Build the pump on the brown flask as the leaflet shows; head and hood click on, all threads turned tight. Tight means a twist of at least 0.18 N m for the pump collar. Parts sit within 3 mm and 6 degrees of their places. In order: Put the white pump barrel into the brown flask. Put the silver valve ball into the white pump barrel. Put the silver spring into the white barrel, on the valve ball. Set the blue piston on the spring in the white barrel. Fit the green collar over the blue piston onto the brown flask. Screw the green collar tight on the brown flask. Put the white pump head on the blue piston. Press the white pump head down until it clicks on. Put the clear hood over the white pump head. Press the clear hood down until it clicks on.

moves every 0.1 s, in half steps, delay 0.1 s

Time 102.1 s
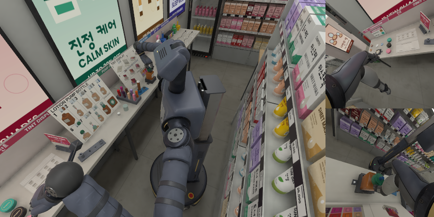C547 R461700561500600500570500429034t515522624i524572625m506572625r490543556l478542551e497638526 L417642281500600500600500508096t515512623i521394624m504394625r487393622l472396602e495643250

Rt500499500i500501500m500501500
R500500500500502500500t500498500i500503500m500503500
Rt500497500i500504500m500504500
Rt500495500i500505500m500505500r500499501l500499501
Rm500503500r500499502l500500503
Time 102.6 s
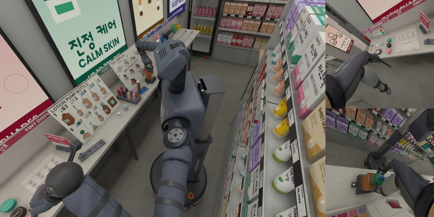C547 R461700561501600500560500420040t514520625i524575625m506575625r490543556l478542551e496638526 L417642281500600500600500508096t515512623i521394624m504394625r487393622l472396602e495643250

Ri499501500r500498506l500499504
Rr500499504l501497504
R500500500500496500500t501500500l501498505
R502500501500490500500r500500502e498492499 Le501500498
R501500498500484500500e496486499 Le501500498
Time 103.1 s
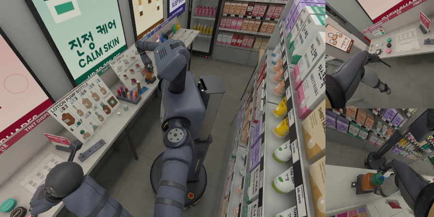C547 R461700561500600500561500420047t515516625i523577625m506578625r490541561l478539556e497638526 L417642281500600500600500508096t515512623i521394624m504394625r487393622l472396602e495643250

R501500498500482500500r500500502l500500502
R500500500500480500500r500500502
R500498500500480500500r500500502
R500498500498464499500r500500502l501500500
R501500498500432500500r500500502
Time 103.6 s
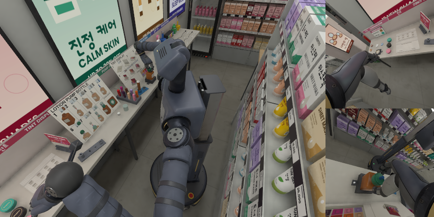C547 R461700561500600500573500432047t515516625i523577625m506578625r490541564l478539560e496636526 L417642281500600500600500508096t515512623i521394624m504394625r487393622l472396602e495643250

R501500498500408500500
R503498499500400500500e529460498
R503498499500400500500
R501498498500400500500
R500500500498400499500
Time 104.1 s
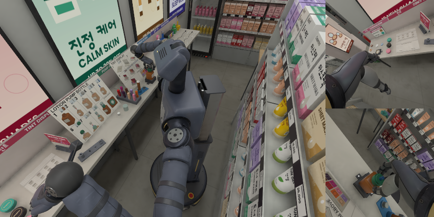C547 R462700561501600500600499504047t515516625i523577625m506578625r490541566l479539560e503628525 L417642281500600500600500508096t515512623i521394624m504394625r487393622l472396602e494644250

R500500500498400499500
R501500498498402499500
R501500498500402500500
R501500498499400502500e559450473
R501498498497400501500
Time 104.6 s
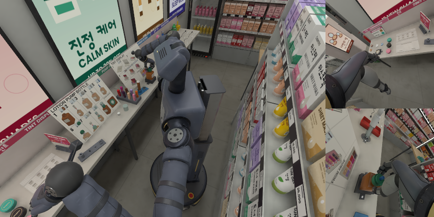C547 R462700561501600500557499582047t515516625i523577625m506578625r490541566l479539560e514613520 L417642281500600500600500508096t515512623i521394624m504394625r487393622l472396602e494643250

R502498501497400501500
R502500501499400502500
R500500500499402502500e545474472
R500500500497406501500
R499500502499420502500t500506500i500495500m500495500
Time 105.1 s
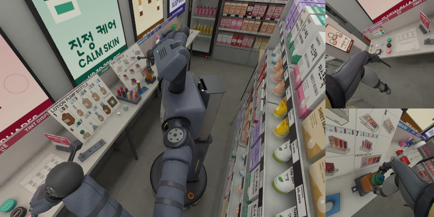C547 R462700560502600499468501595047t515516625i523577625m506578625r490541566l479539560e528603512 L417642281500600500600500508096t515512623i521394624m504394625r487393622l472396602e494643250

R499498504501446503500
R497498503499466502500i500495500m500495500e468474494
R499496504500474500500t500505500i500495500m500495500
R500498504502478501500t500500499i500495500m501500500
R501500503499486502500t500502500i500499500m500499500
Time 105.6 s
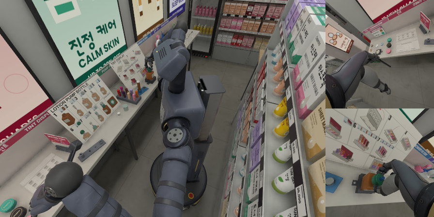C547 R462700561501600500427501569037t515521625i523572626m506572626r490541566l479539560e525596510 L416642281500600500600500508096t515512623i521394624m504394625r487393622l472396602e494643250

Rt500507499i500498499m500498499r500500499l500500499
Rt500512498i500496499m500495499r500500497l500500497
R499500497501502498500t500513497m500494498l501500497
R500498500501510498500i499493499m500493498r500500497e468470494
R500498500500520500500r500500497l501501497e458466493
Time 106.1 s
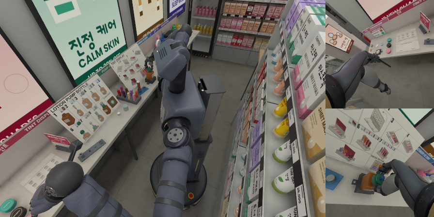C547 R462700561501600499424501565035t516522624i524572625m506572625r490541563l479539557e530601510 L417642281500600500600500508096t515512623i521394624m504394625r487393622l472396602e494643250

R501500498500524500500e484486496 Le504496500
R499500497500526500500r500500497l500500498
R501500498500536500500r500501497l500500498
R503500499500564500500
R500500500502592501500e494534521
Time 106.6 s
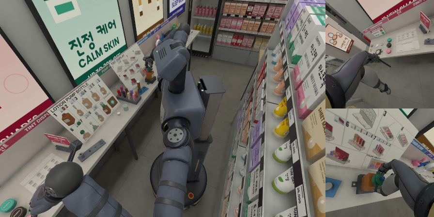C547 R462700561501600499441501581034t515522624i524571626m506572625r490541559l479539554e529600510 L417642281500600500600500508096t515512623i521394624m504394625r487393622l472396602e495643250

R497500501503606499500t502512498r500501498l500501498
R497500501501610498500
R498502499500614500500
R501502498500614500500r499501499l500501499
R503502499501614498500
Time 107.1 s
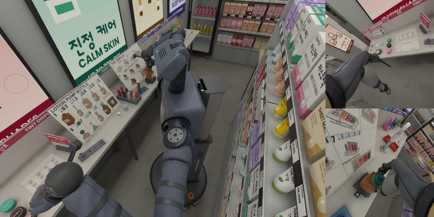C547 R461700561500600500530500595034t515522624i524571626m506572625r490542557l478541551e520609518 L416642281500600500600500508096t515512623i521394624m504394625r487393622l472396602e495643250

R501502498499614497500e438568528
R501502498498614499500
R500502500500612500500
R502502501500612500500
R501502498500612500500
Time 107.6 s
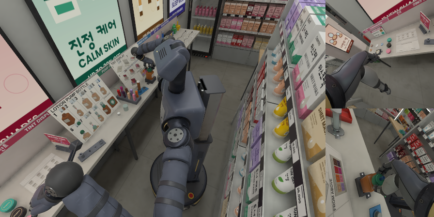C547 R462700561500600500598500522034t515522624i524571626m506572625r490543556l478541551e505625524 L416642281500600500600500508096t515512623i521394624m504394625r487393622l472396602e495643250

R501500498500612500500
R502500501500608500500
R502500501501590498500
R502500501501568498500
R500500500500538500500
